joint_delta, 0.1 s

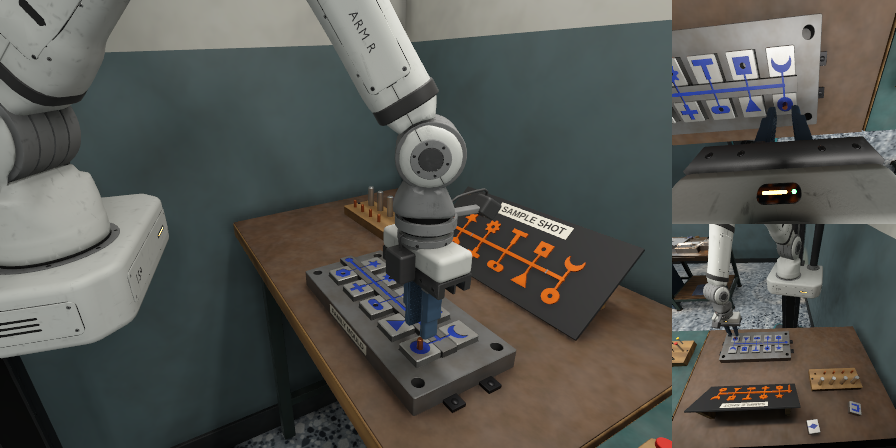R joints 22 42 109 0 29 -35, 535 -187 81, 1 0 -100, 24 -97 0, 21. Torso joints 584. Base. Camera 352 -566 400, 18 90 -40, 98 -22 -4

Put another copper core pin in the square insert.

R472494507499500529500 B500500500
